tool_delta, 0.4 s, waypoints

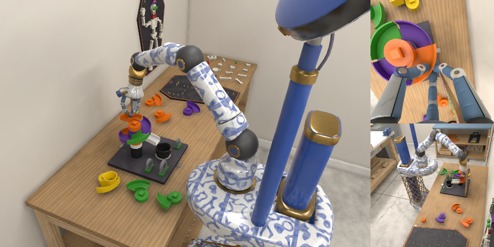R -218 792 1136, -20 97 -16, -39 7 92, 5, tips 0 -14 145, 8 4 146, -7 6 145. Base. Camera 999, 3 59 80, 100 -5 0

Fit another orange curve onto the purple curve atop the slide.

R505498481501500500554t500472501i526515500m473514502
